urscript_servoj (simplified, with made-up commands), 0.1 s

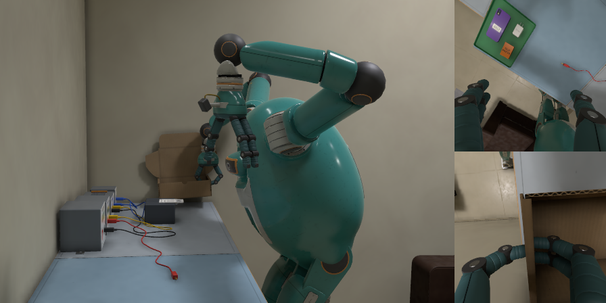R joints 73 139 -102 119 109 -45 -12, 176 -584 846, -1 0 -100, 100 -3 -1, 4, tips 0 -12 129, 12 9 131, -12 10 130. L joints 97 135 -60 120 -59 100 -46, 265 471 1092, 0 0 -100, 50 -87 0, 126, tips 0 75 145, 12 -74 147, -12 -74 147. Torso joints 428. Base. Camera 452 1601 1224, -16 -98 -10, -99 16 1
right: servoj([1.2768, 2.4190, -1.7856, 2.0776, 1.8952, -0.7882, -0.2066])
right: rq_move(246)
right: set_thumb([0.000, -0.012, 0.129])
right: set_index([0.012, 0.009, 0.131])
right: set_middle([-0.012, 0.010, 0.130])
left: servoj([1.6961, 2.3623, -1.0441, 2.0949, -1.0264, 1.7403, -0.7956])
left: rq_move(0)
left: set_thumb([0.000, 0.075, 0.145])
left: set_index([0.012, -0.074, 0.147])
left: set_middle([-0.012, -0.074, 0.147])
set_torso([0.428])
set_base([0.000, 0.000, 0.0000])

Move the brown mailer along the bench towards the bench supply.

right: servoj([1.2921, 2.5040, -1.6656, 2.1146, 1.9463, -0.9199, -0.2089])
right: rq_move(255)
right: set_thumb([0.000, 0.001, 0.120])
right: set_index([0.012, -0.004, 0.123])
right: set_middle([-0.012, 0.000, 0.124])
left: servoj([1.6968, 2.3629, -1.0431, 2.0942, -1.0255, 1.7412, -0.7960])
